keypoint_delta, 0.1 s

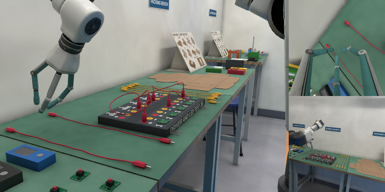R -289 219 742, -50 83 26, 81 55 -21, 23, tips 0 -18 200, 15 9 200, -15 9 199. Base. Camera 1102, 0 25 97, 100 -1 0

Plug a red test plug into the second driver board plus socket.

R454526490481475515477490505t500501500i500500500m500500500 B500500500
